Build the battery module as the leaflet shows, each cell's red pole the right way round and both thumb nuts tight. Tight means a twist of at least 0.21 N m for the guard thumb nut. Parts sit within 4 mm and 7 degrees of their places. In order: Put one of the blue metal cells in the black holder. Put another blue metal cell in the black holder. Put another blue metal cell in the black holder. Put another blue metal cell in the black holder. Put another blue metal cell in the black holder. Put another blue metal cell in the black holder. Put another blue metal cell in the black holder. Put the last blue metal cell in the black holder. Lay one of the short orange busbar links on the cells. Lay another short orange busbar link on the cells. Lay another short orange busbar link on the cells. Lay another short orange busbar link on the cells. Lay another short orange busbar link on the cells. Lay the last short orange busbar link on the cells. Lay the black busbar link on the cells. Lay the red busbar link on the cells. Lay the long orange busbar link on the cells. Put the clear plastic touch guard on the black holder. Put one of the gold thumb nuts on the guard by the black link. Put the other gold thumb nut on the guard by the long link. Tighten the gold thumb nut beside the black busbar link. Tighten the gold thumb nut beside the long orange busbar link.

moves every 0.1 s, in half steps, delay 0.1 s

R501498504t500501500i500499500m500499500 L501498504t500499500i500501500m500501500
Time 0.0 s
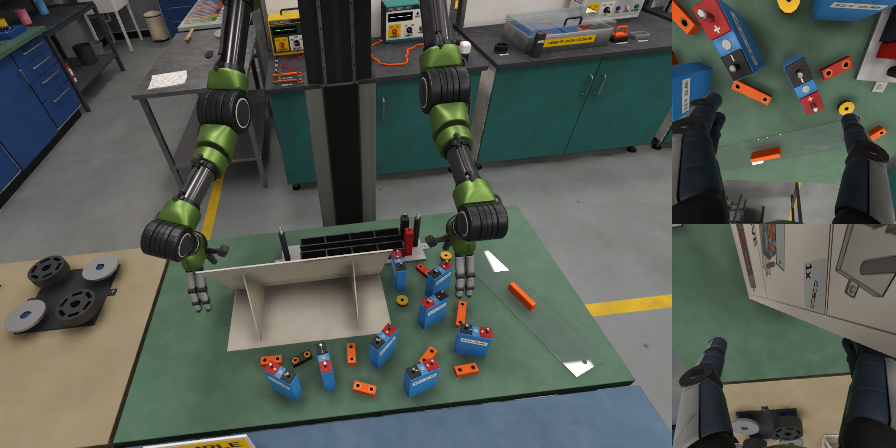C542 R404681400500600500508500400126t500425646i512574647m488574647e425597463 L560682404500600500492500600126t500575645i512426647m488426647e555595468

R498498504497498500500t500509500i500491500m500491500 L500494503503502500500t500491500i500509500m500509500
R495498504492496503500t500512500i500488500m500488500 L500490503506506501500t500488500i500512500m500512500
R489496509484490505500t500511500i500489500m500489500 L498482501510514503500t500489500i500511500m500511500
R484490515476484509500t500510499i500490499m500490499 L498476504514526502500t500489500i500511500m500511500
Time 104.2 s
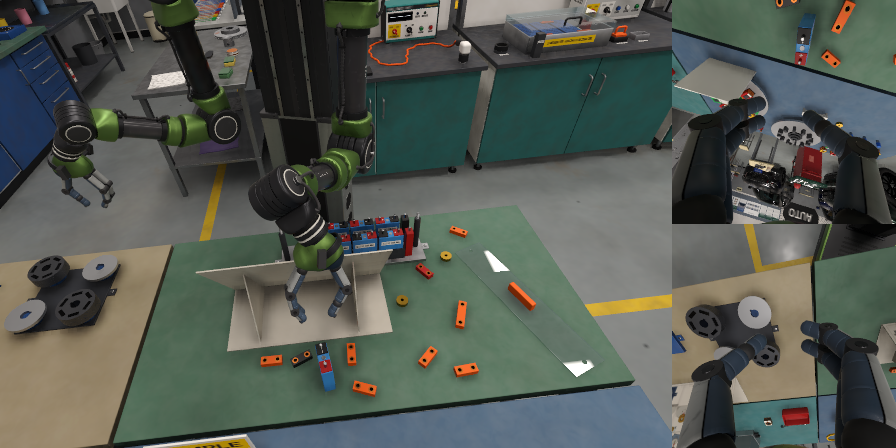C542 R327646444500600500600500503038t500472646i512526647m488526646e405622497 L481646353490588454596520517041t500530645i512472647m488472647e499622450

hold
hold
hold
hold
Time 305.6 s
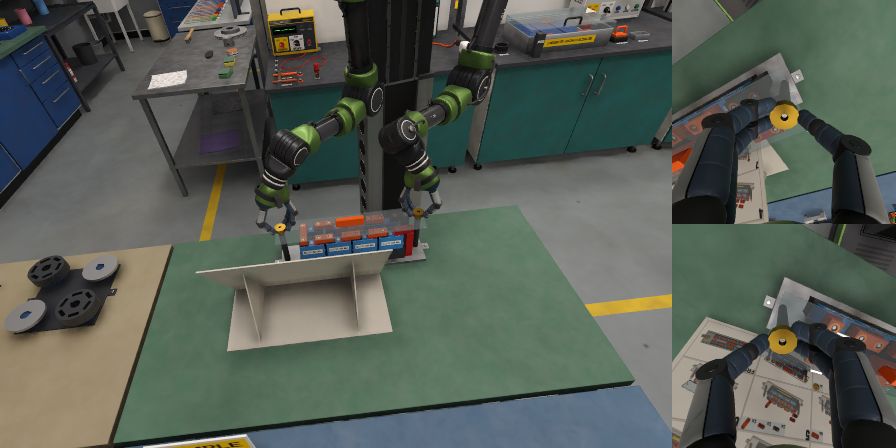C542 R447675441501600500592499540022t500477645i512516646m488516647e507622521 L544674451499600501580501441023t500522645i512483647m488482647e589619526

R498496501500654503500 L502498503497652500500
R498496501501656502500 L502498503497654500500t500488495i500510496
R498496501501656502500t500509497 L502498503497654502500t500489496i500509497
R500496503501630502500t500504499i500497499m500496499 L501496502497628502500t500494499i500504499m500505499
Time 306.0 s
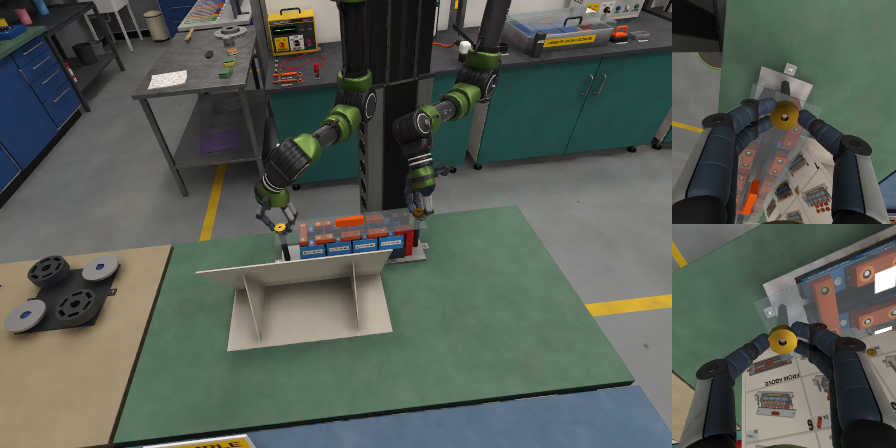C542 R447675441501600499593499462022t500477645i512516646m488516647e501623510 L544675451500600502514502401022t500523645i512484646m488483647e598622534

R500496503501588502500t500499500i500499500m500499500 L500496500495588504500t500500501i500499500m500499500
R500496503503518500500t500498500i500501500m500501500 L501496502497518502500t500501500i500498500m500498500
R500496503502448499500t500497500i500502500m500502500 L501498502498448501500t500503500i500497500m500497500
R500498503500394500500t500496500i500503499m500503499 L502498503500394500500t500504500i500497500m500497500
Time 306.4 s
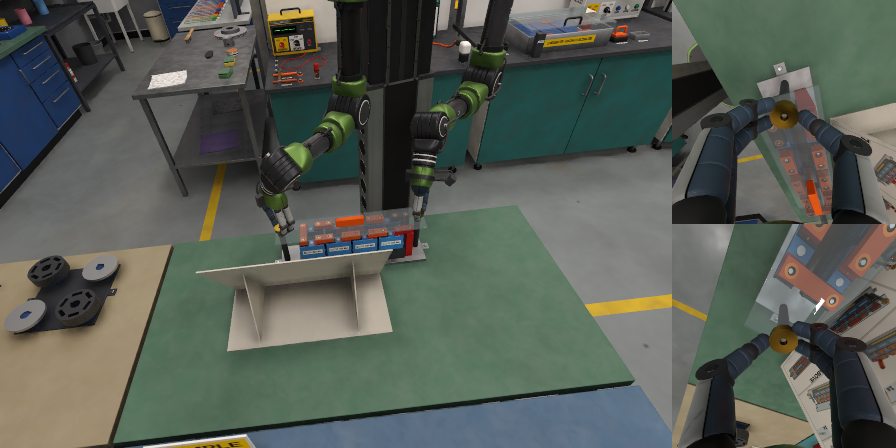C542 R447674441500600500569500427025t500476645i512518647m488519648e499623506 L544674451500600501473501404026t500524645i512481647m488480647e600622537

R501498504500362500500i500503499m500503499 L500498503500364500500i500497500m500497500
R502498503498350501500t500501500m500503499 L500496500497350500500t500501500i500495500m500495500
R502498503498344501500t500501500i500501500m500501500 L500498500498346497500t500499500i500499500m500500499
R501496502497346502500t500505500i500496500m500495500 L502498499498346497500t500495500i500505500m500506500
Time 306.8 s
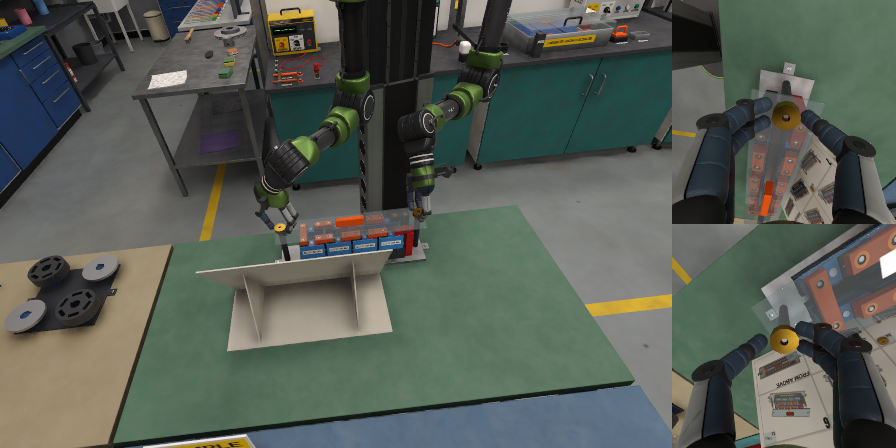C542 R447675441502600500599498486031t500474645i512521646m488522647e504622516 L544675451499600501539502408033t500527646i512478647m488476647e593621531

R500496503497350502500t500505500m500495500 L502498499500350497500t500495500i500505500m500506500
R498494501495372504500t500502500m500495500 L502496499500372497500t500495500i500505500m500505500
R499496498494414505500t500499500i500496501m500495500 L503496500500414497500t500500499m500506500
Ri500496501m500499500 Li500500499m500506500
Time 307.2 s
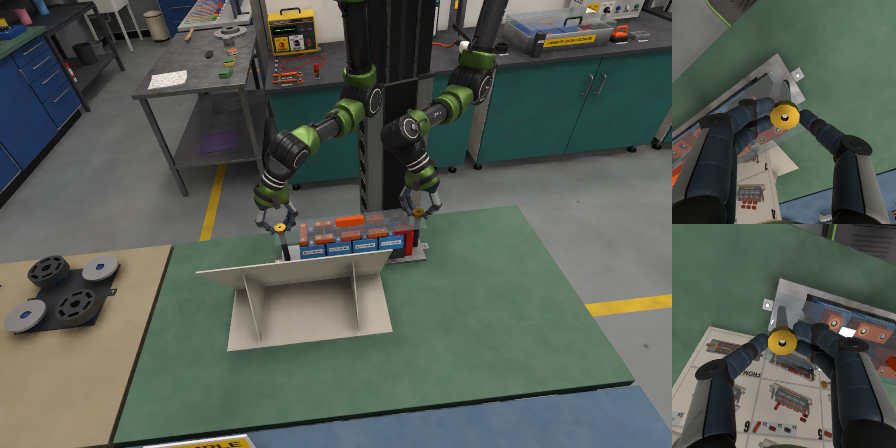C542 R447675441502600502582498557025t500475646i512518646m488518647e510621522 L543675450499600500591501459025t500524646i512482647m488482647e585617521

R500496500t500503499i500499500m500498499 Lt500498499i500501499m500501499
Rt500509498i500495498m500494498 L502498503t500493499i500505499m500504498
Rt500513496i500492496m500491496 Lt500489497i500509497m500509496
R498498501500498500500i500491496m500490496 Lt500486496i500512496m500513495
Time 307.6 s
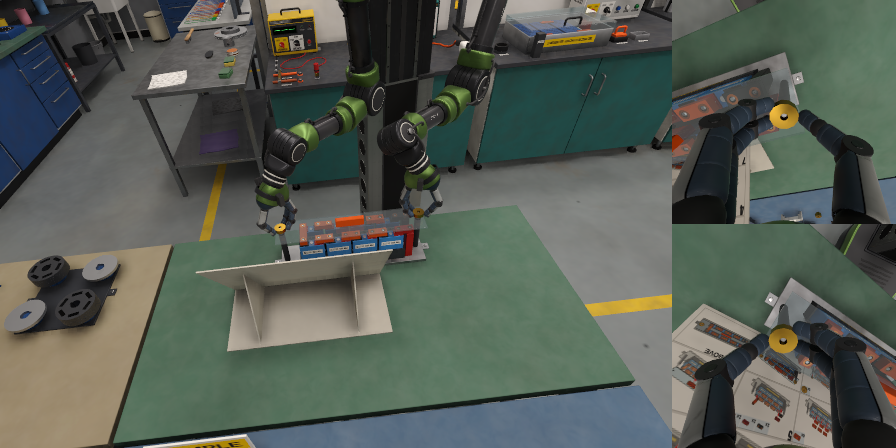C542 R447674441500600499574500567024t500477645i512518647m488517647e511621523 L544674450500600500596500471024t500523645i512482647m488482647e584617520

Rt500508497m500491497 Lt500487496
R500496503t500509497i500490497m500490497
Rt500510496i500489496m500489496
R501496504500520500500t500511496 L501498504500518500500
